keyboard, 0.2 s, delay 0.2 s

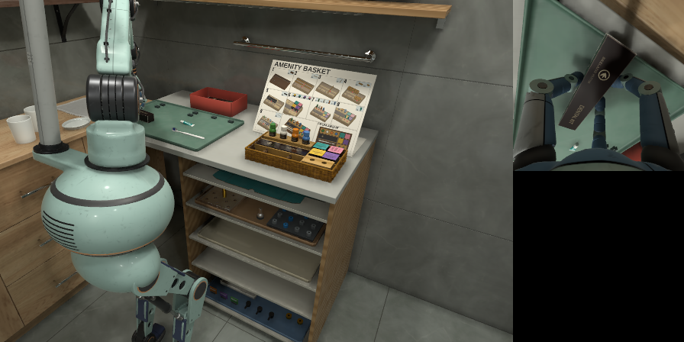R -530 522 1440, -6 100 1, 50 3 86, 40, tips 0 -33 146, 21 15 145, -21 15 145. Base. Camera 1390, 1 50 87, 100 -2 0

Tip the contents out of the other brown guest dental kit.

> r3 x15 middle -1 -1 1
